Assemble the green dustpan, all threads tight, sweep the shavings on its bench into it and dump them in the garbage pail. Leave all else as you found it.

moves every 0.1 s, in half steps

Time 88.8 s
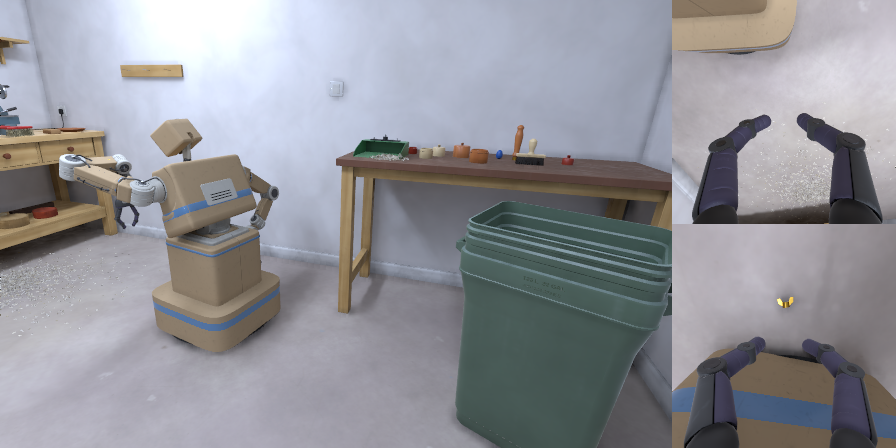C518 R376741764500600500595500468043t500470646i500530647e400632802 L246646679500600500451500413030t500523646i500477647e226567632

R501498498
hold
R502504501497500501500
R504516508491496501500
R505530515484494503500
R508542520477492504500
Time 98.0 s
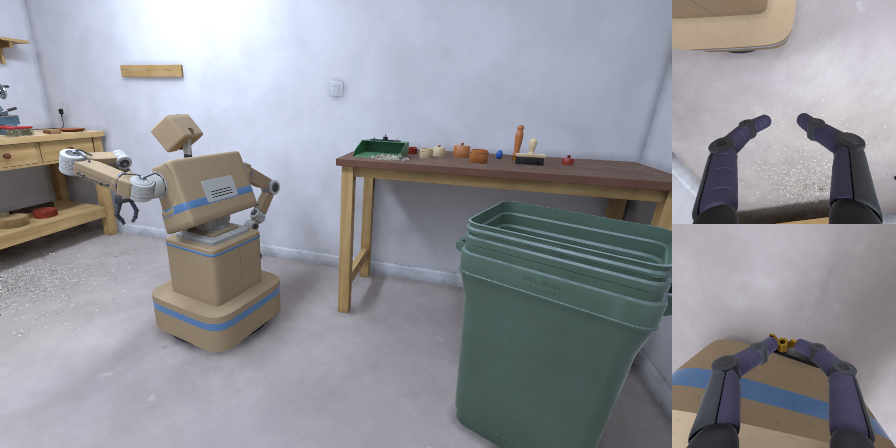C518 R377732767500600500599500485018t500484646i500520646e401622804 L247639679499600500451500413030t500523646i500477647e227561632

R500454500e505458498 L500454500e508460495
R501450498501500503500e504454500 L500450500e510456495
R500448500e504452501 L501448498e510454495
R500450500500500500500e504454500 L501450498e510456495
R501456498e503460497 L501456498e508460496
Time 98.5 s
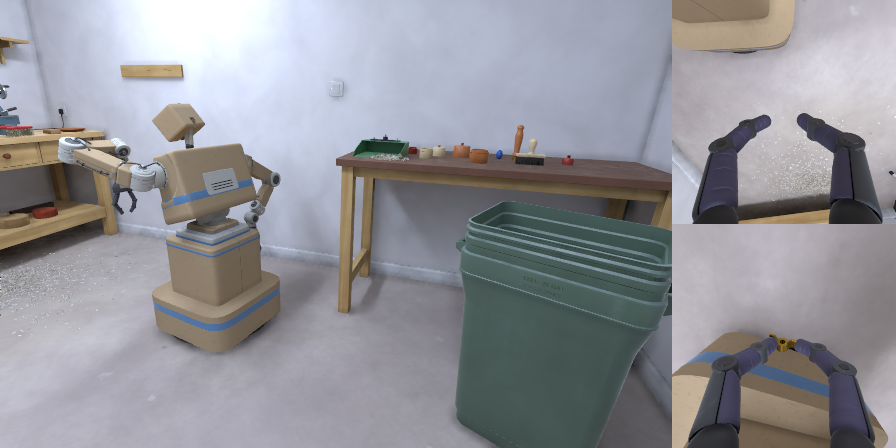C518 R377719767499600500599501485018t500484646i500520646e402609804 L246626679499600500451500413030t500523646i500477647e230548630

R501456498e503460497 L501456498e508460496
R500456500e503458497 L501456498e508460496
R500456500e503460497 L501458498e507460498
R501456498e503460499 L501458498e507460498
R503458499e503460499 L503458499e507460498
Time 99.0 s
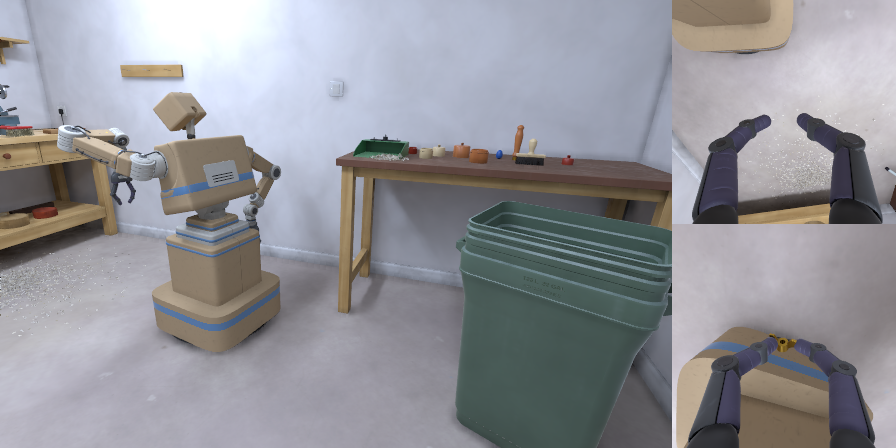C518 R376708767499600500599501484018t500484646i500520646e404598803 L246615679499600500451500413030t500523646i500477647e233537630

R502460501e501462496 L503460499e507462498
R500456500e503460497 L501456498e507460498
R501456498e503460497 L501456498e507460498
R501458498e501462496 L501460498e507462498
R501456498e501460498 L501456498e507460498
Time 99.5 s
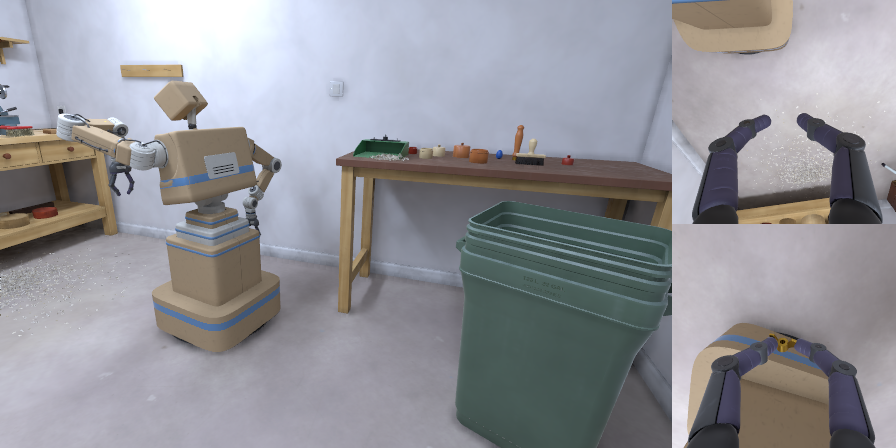C518 R376697767499600500599501485018t500484646i500520646e405587802 L246604679499600500451500413030t500523646i500477647e235526629

R501456498e501460498 L501456498e507460498
R501456498e501460498 L501456498e507460498
R503458497e503462497 L501460498e504462500
R503460499e503462497 L501460498e504464500
R500456500e501460498 L501456498e507460498
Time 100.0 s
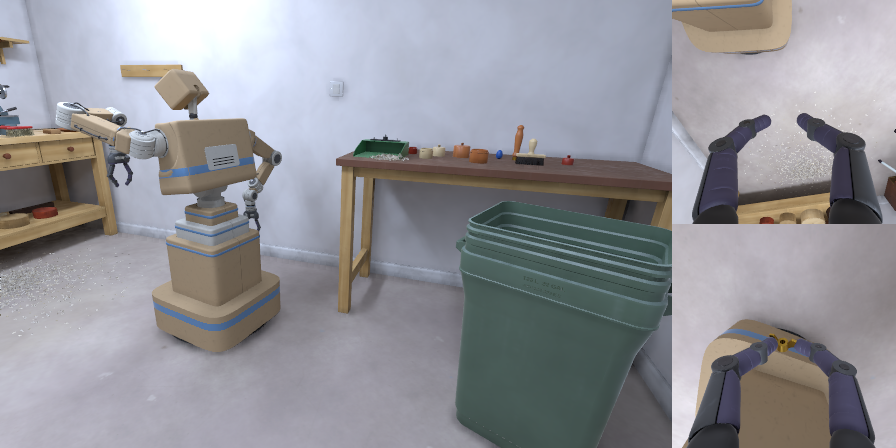C518 R377686767499600500599501485018t500484646i500520646e406576802 L246593679499600500451500413030t500523646i500477647e236515629

R499454497e501460498 L503456499e507458498
R501458498e501462498 L503460497e504462500
R501460498e501462498 L501460498e504462500
R501456498e501460498 L499456497e504460500
R501456498e501460496 L501456498e504460500
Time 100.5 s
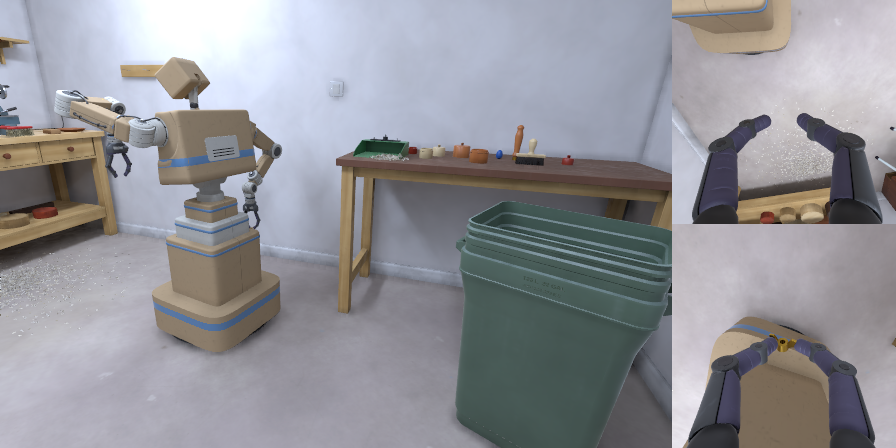C518 R377674767499600500599501485018t500484646i500520646e406565801 L246581679499600500451500413030t500523646i500477647e238503628

R503456499e501460496 L501458498e504460500
R503454499e501458498 L501456498e504458500
R503456499e501460498 L501456496e504460500
R500454500e501460498 L501456498e504458500
R501456498e501462498 L501458498e504460500
